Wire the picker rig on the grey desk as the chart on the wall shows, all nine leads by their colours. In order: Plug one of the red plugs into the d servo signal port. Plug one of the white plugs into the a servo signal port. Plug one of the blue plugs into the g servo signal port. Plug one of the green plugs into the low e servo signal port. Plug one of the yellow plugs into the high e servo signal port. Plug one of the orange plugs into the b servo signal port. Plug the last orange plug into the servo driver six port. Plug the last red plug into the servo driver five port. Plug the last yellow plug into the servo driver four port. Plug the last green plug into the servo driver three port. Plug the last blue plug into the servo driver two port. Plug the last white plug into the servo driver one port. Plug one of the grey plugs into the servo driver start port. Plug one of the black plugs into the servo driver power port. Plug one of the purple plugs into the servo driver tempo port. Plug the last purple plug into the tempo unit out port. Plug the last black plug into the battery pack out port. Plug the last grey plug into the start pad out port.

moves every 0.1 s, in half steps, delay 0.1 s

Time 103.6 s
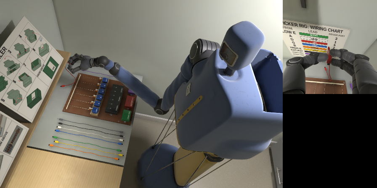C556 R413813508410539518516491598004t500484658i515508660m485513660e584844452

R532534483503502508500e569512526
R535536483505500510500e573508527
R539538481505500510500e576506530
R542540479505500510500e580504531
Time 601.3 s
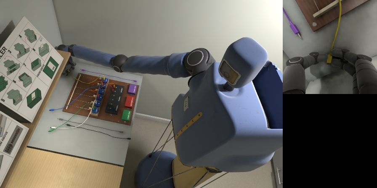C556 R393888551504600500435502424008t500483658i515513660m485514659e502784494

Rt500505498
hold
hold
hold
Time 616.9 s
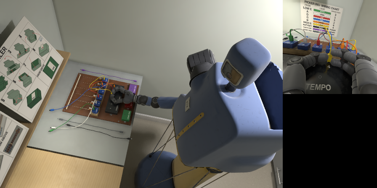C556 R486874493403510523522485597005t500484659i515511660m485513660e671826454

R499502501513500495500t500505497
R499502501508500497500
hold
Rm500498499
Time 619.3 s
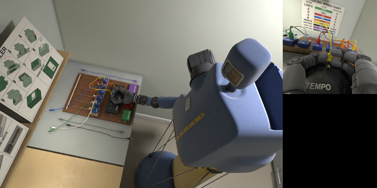C556 R486874493404512524522483596005t500484659i515511659m485513659e671825454

R501486499t500507496i500496498
R504478498
R508470497503500500500
R513456498508504494500t500506497i500497498m500495498
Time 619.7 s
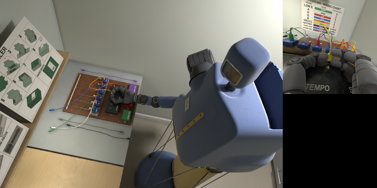C556 R486871493404512524522483596005t500485658i515511659m485513660e673824454

R514442502512510487500
R507424510517514475500
R495414520524514465500t500505497
R477414531528512458500e462520514
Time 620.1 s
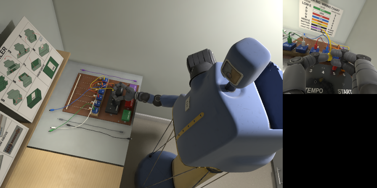C556 R489858495408522532525470592004t500485658i515511659m485514660e675823452

R462422538528508452500
R447432543529504448500
R438442544529502448500
R436456539525498452500
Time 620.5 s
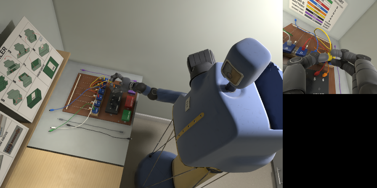C556 R481843504421543543514444582004t500485658i515510659m485514660e656832457

R438466535522496455500t500505498i500498500m500493497e350546527
R442474531521496460500e350534536
R446482526518494462500
R452486526517492467500i500499500m500492496
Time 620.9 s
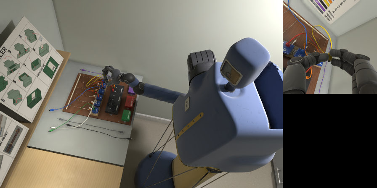C556 R470838511433556549495431572002t500486658i515508658m485514661e634839462

R452488526516492468500
R450494527517490467500t500505498e369482597
R444498528518486465500e371470604
R443500529520482464500e380456615
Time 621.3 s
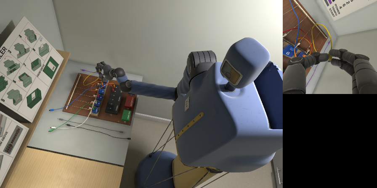C556 R458837517445565552470426561002t500486659i515507658m485514661e603836483

R436504534521476462500e396448613
R431510537521468460500e421462571
R433512534521462460500e446496499
R437514529518458462500e462528435
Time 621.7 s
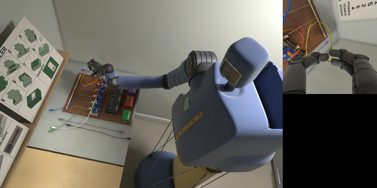C556 R444839525453571553440431540002t500486659i515507658m485514661e586828500

R443518524517456467500t500506497i500499500m500491495e466548392
R448522520514452470500e464550377
R451524518513450471500e458542377
R456528522513450471500e452530393
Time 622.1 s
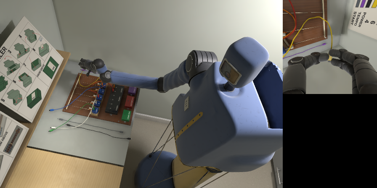C556 R432844531456577547416447508001t500486660i515506658m485514661e578834484

R457528520513450474500e446520412
R458532519510450474500e443510431
R460532517509450473500e439500449
R461534519509450473500
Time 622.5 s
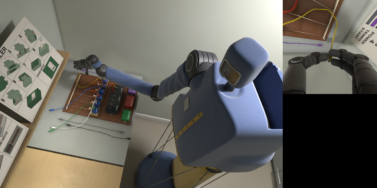C556 R422851536458582538410467472001t500486660i515506658m485514661e566835472

R461538516507450471500
R461538516505450472500
R461542516503450470500
R461548516500452467500
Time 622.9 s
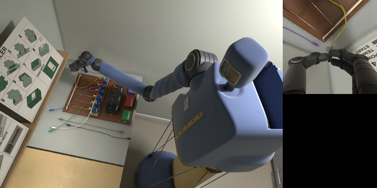C556 R413860540465589528421488439001t500486660i515506658m485514661e552831471

R460552517494456465500
R460554517489460465500
R464556513485468467500
R471550511482478470500
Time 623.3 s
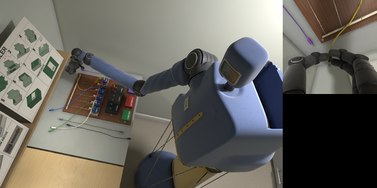C556 R405874543483597514443502418001t500486660i515506658m485514661e531819477

R478536507482488475500
R489522503485494484500
R494512500491498492500
R499504499496498496500
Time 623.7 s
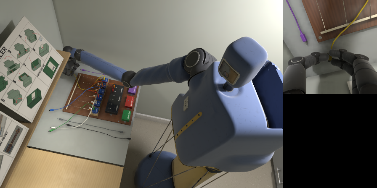C556 R401882545498600501451500413001t500486660i515506658m485514661e517806482

hold
hold
hold
hold
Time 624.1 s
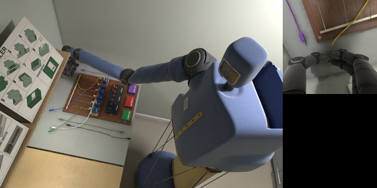C556 R400883544499600500451500413001t500486660i515506658m485514661e516805483

hold
R503496500
hold
R501496499
R501496499
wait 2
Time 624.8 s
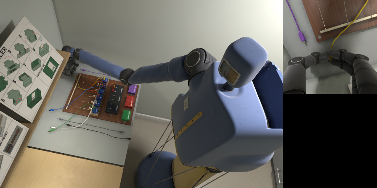C556 R400883545499600500451500413001t500486660i515506658m485514661e516805483

R503504497
R503512497
R501514499
R501510499t500505497
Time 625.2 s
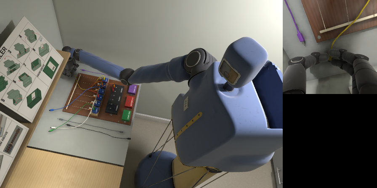C556 R400886545500600500451500413001t500486660i515506658m485514661e516805483

R503506497
R503502497
R503502497
Rt500503498m500493496
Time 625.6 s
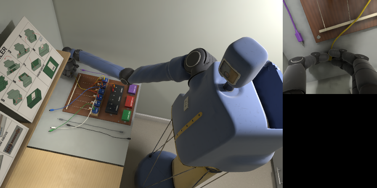C556 R400887545499600500451500413001t500486660i515506658m485514661e516804484

Rt500501500m500498499
Rt500499500i500501500m500501500
Rt500498500i500502500m500502500
Rt500496500i500504500m500504500
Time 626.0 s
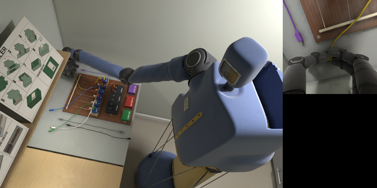C556 R400887545499600500451500413003t500485659i515506657m485514660e516804484

Rt500495500i500505500m500505500
Rt500494500i500514502m500507500
Rt500496499i500516503m500503500
Ri500515503
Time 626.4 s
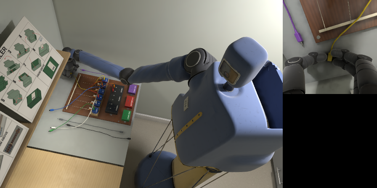C556 R400887545499600500451500413018t500479659i515518658m485521660e516804484

Ri500504502
R504496498i500498501
hold
hold
